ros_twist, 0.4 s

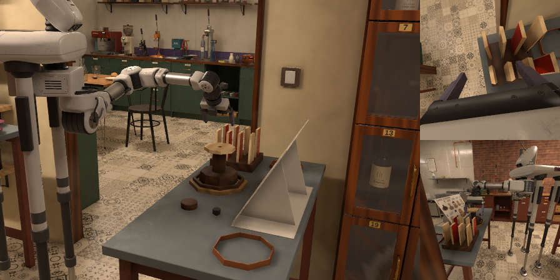R 767 233 194, 26 51 -82, 89 -45 0, 110. Base. Camera 562 -1429 587, 10 96 -27, 100 -9 3

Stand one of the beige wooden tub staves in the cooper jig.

twist: {linear: {x: 0.000, y: 0.001, z: -0.024}, angular: {x: 0.02, y: 0.01, z: 0.01}}
gripper: {position: 0.042}
cmd_vel: {linear: {x: 0.000, y: 0.000}, angular: {z: 0.000}}
